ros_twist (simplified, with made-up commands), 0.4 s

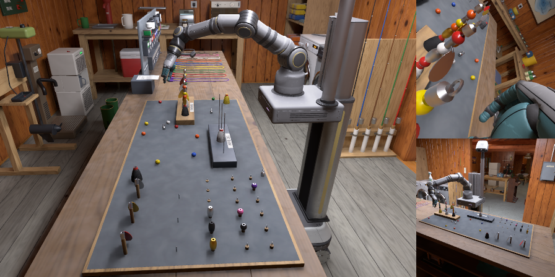R 618 -22 141, 23 -3 -97, 39 92 6, 13, tips 13 21 104, 13 58 105, 5 36 62. Base. Camera 519 1308 535, -6 -88 -46, -100 7 0

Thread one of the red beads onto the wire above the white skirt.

twist: {linear: {x: 0.062, y: -0.077, z: -0.144}, angular: {x: -0.12, y: -0.02, z: 0.24}}
gripper: {position: 0.013}
thumb: {thumb_x: 0.000, thumb_y: 0.000, thumb_z: 0.000}
index: {index_x: 0.000, index_y: 0.000, index_z: 0.000}
middle: {middle_x: 0.000, middle_y: 0.000, middle_z: 0.000}
cmd_vel: {linear: {x: 0.000, y: 0.000}, angular: {z: 0.000}}
